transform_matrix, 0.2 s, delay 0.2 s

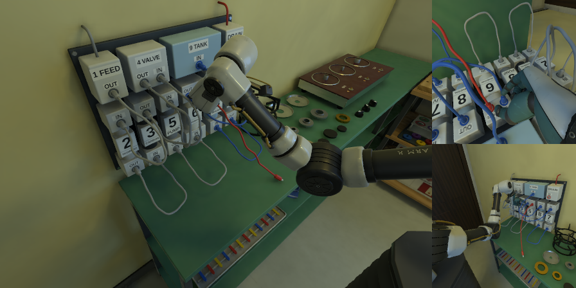R 601 -420 1116, 32 -84 -43, 40 53 -75, 12, tips 15 28 124, 15 66 125, 6 44 75, -10 40 66, -22 40 60. Base. Camera 436 169 1481, 17 -72 -67, -97 -24 1
matrix: -0.857 0.399 0.325 0.601 -0.072 0.532 -0.844 -0.420 -0.510 -0.747 -0.427 1.116; gripper: 0.012; thumb: 0.015 0.028 0.124; index: 0.015 0.066 0.125; middle: 0.006 0.044 0.075; ring: -0.010 0.040 0.066; little: -0.022 0.040 0.060
base: 0.000 0.000 0.000

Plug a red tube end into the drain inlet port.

matrix: -0.677 0.670 0.303 0.553 0.200 0.564 -0.801 -0.368 -0.708 -0.482 -0.516 1.168; little: -0.021 0.040 0.060
